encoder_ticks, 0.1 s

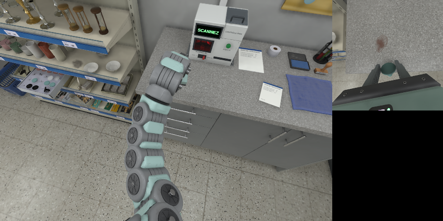R joints -9 14 -36 18 -47 -36 -18, 538 483 968, 15 31 -94, 80 -59 -7, 49. Torso joints 292. Base. Head 60 60. Camera 253 58 1603, 25 43 -87, 87 -50 0
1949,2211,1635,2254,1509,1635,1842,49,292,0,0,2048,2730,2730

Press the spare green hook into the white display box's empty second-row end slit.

1845,2181,1640,2307,1449,1639,1696,39,292,0,0,2048,2731,2730
